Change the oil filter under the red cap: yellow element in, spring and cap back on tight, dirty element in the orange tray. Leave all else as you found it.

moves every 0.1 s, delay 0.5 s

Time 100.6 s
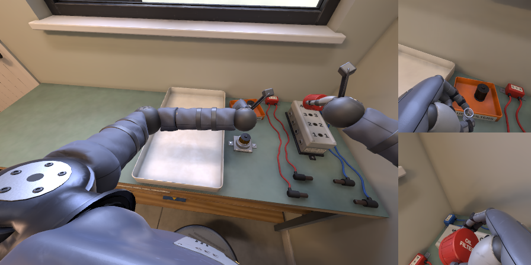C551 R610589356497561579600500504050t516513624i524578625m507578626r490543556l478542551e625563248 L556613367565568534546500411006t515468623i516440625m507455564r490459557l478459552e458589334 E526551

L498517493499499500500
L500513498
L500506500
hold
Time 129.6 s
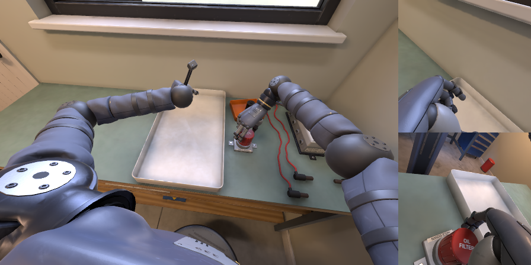C551 R551625347499600501416499446066t515506625i523588626m506587626r490540566l478539560e580566287 L490602395547562563580500440039t515491625i515416625m506456574r490460566l479460559e412578327 E526551

R500500500500501500500t500504500i500497500m500495500
R500500499500502500500t500504500i500496500m500495500
R501500499500504500500t500504500m500494500
R501499500500508500500t500504500i500496500m500494500e513498496
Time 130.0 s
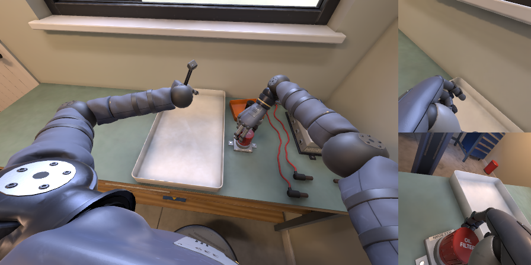C551 R551625347500600501417500445066t515506625i523587626m506587626r490540566l478539560e577566288 L490601395547562563580500440039t515491625i515416625m506456574r490460566l479460559e411578328 E526551

R500500500500516500500t500499500i500496500m500499500
R501500500500527500500i500495500m500500499
R501500500500537500500t500504500i500499500m500497499
R501500500500545500500t501518498i500493499m500490498r500501498l501500498e549500469
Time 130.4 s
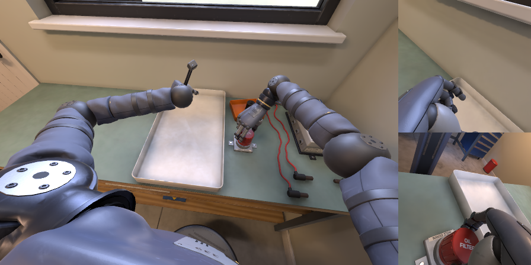C551 R551625347500600501415500447056t515511625i523583626m506581626r490540566l478539560e578566288 L490601395547562563580500440039t515491625i515416625m506456574r490460566l479460559e411578327 E526551

R502499500501549501500t502530494i499487498m499484496r500500497
R501499500501546501500t503533492i498483497m499482495l501501497e537490473
R501499500501542501500t504533492i498481497m499480495r500500497e526481482
R500499501501538500500i498481496r500500497l501500497
